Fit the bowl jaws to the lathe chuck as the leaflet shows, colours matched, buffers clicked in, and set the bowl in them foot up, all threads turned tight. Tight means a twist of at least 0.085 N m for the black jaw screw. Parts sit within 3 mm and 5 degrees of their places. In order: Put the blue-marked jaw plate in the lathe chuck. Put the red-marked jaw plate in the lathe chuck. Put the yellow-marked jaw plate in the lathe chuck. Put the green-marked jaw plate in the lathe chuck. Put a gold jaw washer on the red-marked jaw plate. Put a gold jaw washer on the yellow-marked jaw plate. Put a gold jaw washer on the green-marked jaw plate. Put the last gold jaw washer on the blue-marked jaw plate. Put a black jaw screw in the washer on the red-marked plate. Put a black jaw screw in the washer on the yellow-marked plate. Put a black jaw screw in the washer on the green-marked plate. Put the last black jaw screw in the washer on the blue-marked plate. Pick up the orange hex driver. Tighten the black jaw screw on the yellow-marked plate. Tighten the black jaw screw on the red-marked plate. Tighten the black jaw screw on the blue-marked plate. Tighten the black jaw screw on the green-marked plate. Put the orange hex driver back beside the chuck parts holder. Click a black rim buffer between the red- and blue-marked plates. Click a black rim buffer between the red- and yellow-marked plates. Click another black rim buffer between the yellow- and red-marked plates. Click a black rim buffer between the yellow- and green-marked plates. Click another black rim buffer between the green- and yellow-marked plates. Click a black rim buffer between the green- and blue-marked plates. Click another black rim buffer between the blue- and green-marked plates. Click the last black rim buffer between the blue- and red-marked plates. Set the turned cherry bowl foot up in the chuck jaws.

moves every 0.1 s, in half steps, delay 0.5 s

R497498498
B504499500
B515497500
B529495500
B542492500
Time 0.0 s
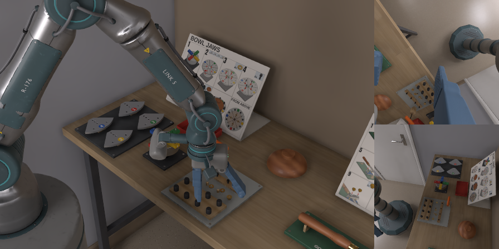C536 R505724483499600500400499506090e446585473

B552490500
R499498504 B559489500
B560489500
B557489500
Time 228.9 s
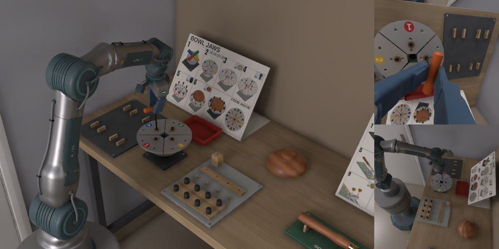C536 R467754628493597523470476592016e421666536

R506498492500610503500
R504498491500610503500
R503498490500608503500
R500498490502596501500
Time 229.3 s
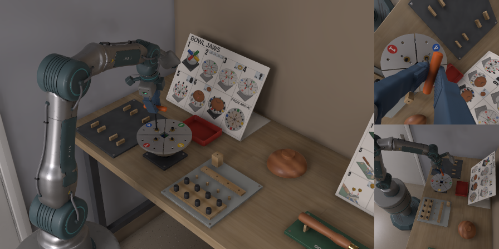C536 R469754628512597521547476585016e418665534

R499496492502576501500
R498492496500532500500
R497486500499486502500
R496484502502454501500
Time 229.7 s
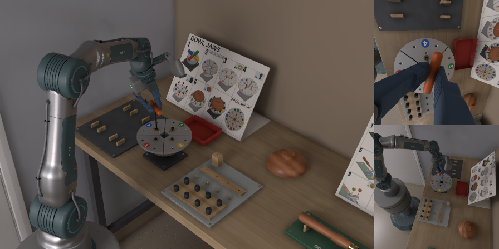C536 R471754627523597508591475533016e417666537

R495488504502438501500
R492496504501416498500
R490498507501398498500
R489496505501390498500
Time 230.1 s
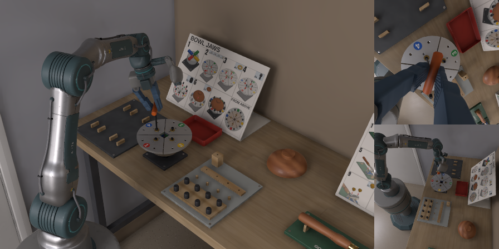C536 R471753626524597498597476499016e418668542

R488496503500388500500
R487496501500388500500
R486496499500390500500
R487496498500388500500
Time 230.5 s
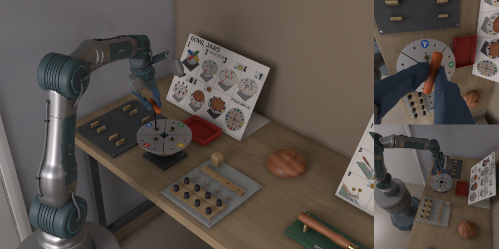C536 R470753627522597510586476545016e417666537

R486498495500386500500
R488498493500384500500
R487496491500384500500
R487498491499384502500
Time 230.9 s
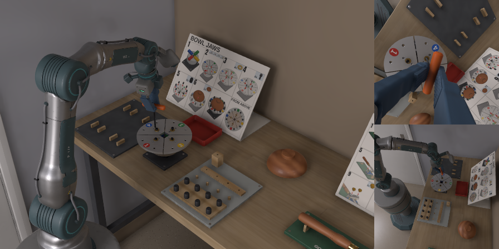C536 R468752628507597523525476594016e417665533

R491498489497384500500
R492498487498384499500
R493498485500384500500
R498498486498384499500
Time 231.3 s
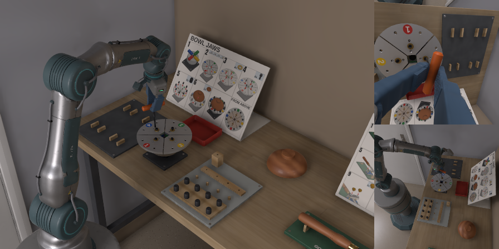C536 R465752627485597519438476575016e423667538

R501498488498384499500
R500496490498384499500
R501496491498384499500
R503496492498384499500
